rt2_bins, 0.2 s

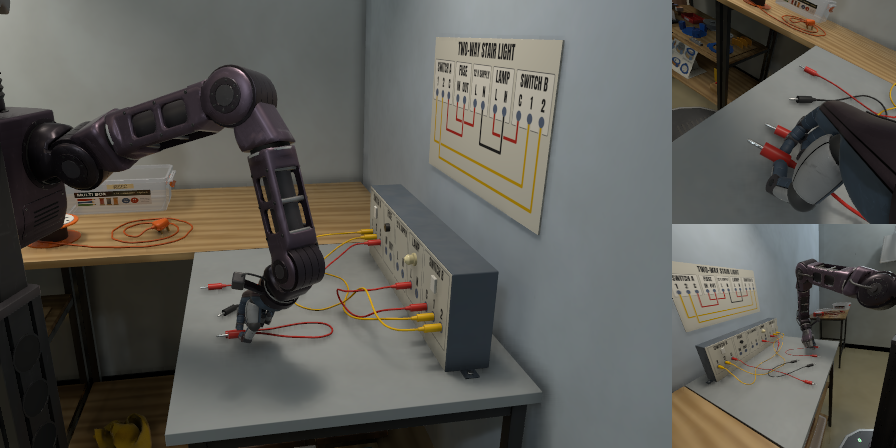R 5 -440 825, -18 33 -93, 88 47 -1, 1, tips 15 28 90, 16 48 91, 6 37 56, -8 34 50, -18 33 45. Base. Camera -782 -731 1309, 93 15 -32, 16 -99 0

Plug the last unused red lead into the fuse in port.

0 128 127 135 128 128 128 255 128 128 128 128 127 128 128 128 127 128 128 127 128 128 127 128 128 128
